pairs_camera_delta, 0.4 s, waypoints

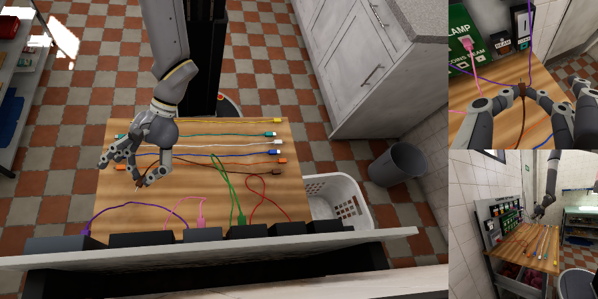R -212 65 661, -37 87 32, -90 -42 13, 9, tips 0 -19 176, 30 95 176, 0 14 178, -30 95 176. Camera 1565, 11 -47 -88

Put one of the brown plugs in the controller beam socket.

position x=+22 y=+44 z=-11 rotation rx=+1.8 ry=-7.2 rz=-14.3 grip=-9 thumb thumb_x=+0 thumb_y=+21 thumb_z=-9 index index_x=+0 index_y=+2 index_z=+0 middle middle_x=+0 middle_y=-29 middle_z=-15 ring ring_x=+0 ring_y=+0 ring_z=+1
